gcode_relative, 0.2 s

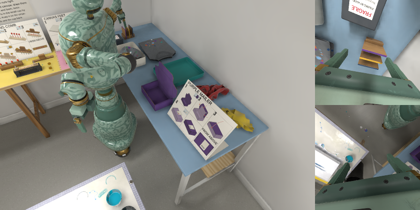R 224 -579 403, 0 0 -100, 0 100 0, 110. L -43 786 164, 11 8 -99, -67 74 -2, 110. Base. Camera 595 -1015 1058, -10 65 -76, 99 15 0

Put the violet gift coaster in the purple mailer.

T2 G91 G1 X-0.5 Y0.4 Z0.1 A0.1 B-0.1 C0.0 S110.0
